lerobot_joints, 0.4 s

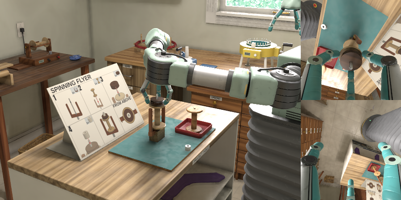R joints 7 126 17 106 -92 125 69, 305 -424 413, 0 0 -100, 0 100 0, 142, tips 0 -82 147, 71 41 147, -71 41 147. L joints 97 32 -89 84 -124 117 78, 561 182 189, 0 0 -100, 42 91 0, 64, tips 0 40 146, 35 -20 147, -35 -20 147. Torso joints 415. Base. Camera -394 1289 745, 62 -70 -36, -75 -67 0
{"right_j1.pos": 6.6, "right_j2.pos": 125.6, "right_j3.pos": 17.3, "right_j4.pos": 105.6, "right_j5.pos": -92.1, "right_j6.pos": 124.8, "right_j7.pos": 69.4, "right_grip.pos": 100, "right_thumb_x.pos": 0.0, "right_thumb_y.pos": -81.8, "right_thumb_z.pos": 146.7, "right_index_x.pos": 70.7, "right_index_y.pos": 40.8, "right_index_z.pos": 146.7, "right_middle_x.pos": -70.7, "right_middle_y.pos": 40.8, "right_middle_z.pos": 146.7, "left_j1.pos": 96.7, "left_j2.pos": 31.8, "left_j3.pos": -88.7, "left_j4.pos": 84.0, "left_j5.pos": -124.2, "left_j6.pos": 117.1, "left_j7.pos": 78.1, "left_grip.pos": 45, "left_thumb_x.pos": 0.0, "left_thumb_y.pos": 39.9, "left_thumb_z.pos": 146.4, "left_index_x.pos": 34.8, "left_index_y.pos": -19.7, "left_index_z.pos": 146.7, "left_middle_x.pos": -34.7, "left_middle_y.pos": -19.8, "left_middle_z.pos": 146.8, "t1.pos": 414.9, "forward.pos": 0.0, "left.pos": 0.0, "turn_left.pos": 0.0}

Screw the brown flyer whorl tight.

{"right_j1.pos": 6.6, "right_j2.pos": 126.3, "right_j3.pos": 17.3, "right_j4.pos": 104.7, "right_j5.pos": -91.9, "right_j6.pos": 125.4, "right_j7.pos": 68.4, "right_grip.pos": 100, "right_thumb_x.pos": 0.0, "right_thumb_y.pos": -81.8, "right_thumb_z.pos": 146.7, "right_index_x.pos": 70.7, "right_index_y.pos": 40.8, "right_index_z.pos": 146.8, "right_middle_x.pos": -70.7, "right_middle_y.pos": 40.8, "right_middle_z.pos": 146.8, "left_j1.pos": 92.6, "left_j2.pos": 31.3, "left_j3.pos": -80.4, "left_j4.pos": 83.8, "left_j5.pos": -133.7, "left_j6.pos": 126.2, "left_j7.pos": 134.3, "left_grip.pos": 41, "left_thumb_x.pos": 0.0, "left_thumb_y.pos": 35.9, "left_thumb_z.pos": 146.4, "left_index_x.pos": 30.8, "left_index_y.pos": -17.7, "left_index_z.pos": 146.7, "left_middle_x.pos": -30.7, "left_middle_y.pos": -17.8, "left_middle_z.pos": 146.8, "t1.pos": 409.4, "forward.pos": 0.0, "left.pos": 0.0, "turn_left.pos": 0.0}
